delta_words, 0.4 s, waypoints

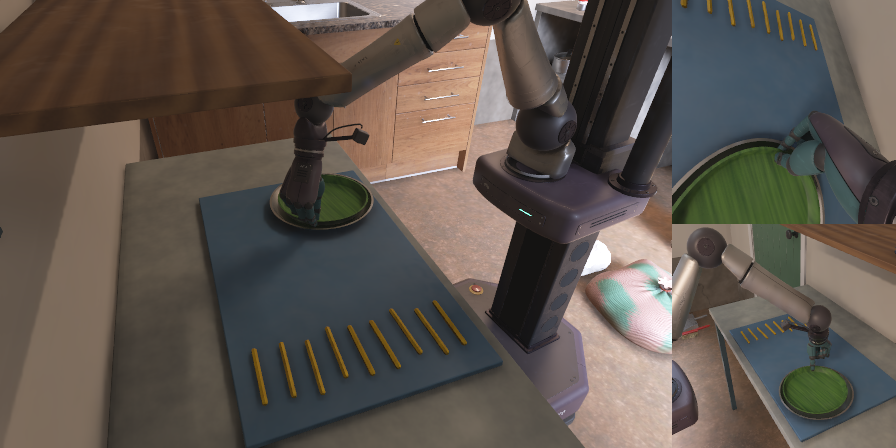R -49 544 765, 9 97 24, -33 26 -91, 0, tips 15 41 124, 16 55 126, 6 45 63, -10 43 56, -22 42 51. Base. Camera 586, 0 59 81, 100 1 0

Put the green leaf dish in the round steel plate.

R down 4 tipnear 2 tipleft 1 open 1t503512496i502490496m500500501r500499500l501499500 B500500500
